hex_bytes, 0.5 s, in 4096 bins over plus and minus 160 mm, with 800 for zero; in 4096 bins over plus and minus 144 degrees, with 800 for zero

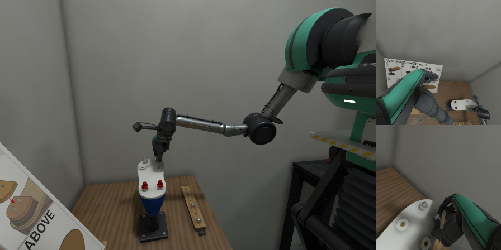R -116 324 695, 0 100 -1, -36 0 93, 5, tips 19 32 106, 19 60 108, 7 45 63, -10 42 57, -22 42 51. L -37 -151 228, -13 68 72, 85 -29 43, 96, tips 15 12 123, 21 -106 124, 4 -106 125, -13 -107 122, -28 -104 102. Base. Camera 494, 1 24 97, 100 -2 0

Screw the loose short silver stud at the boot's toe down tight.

8027E3802801803AFCFFF800800800800800800800800800800800800800800800800800800800800800000800800800800800800800800800800800800800800800800800800
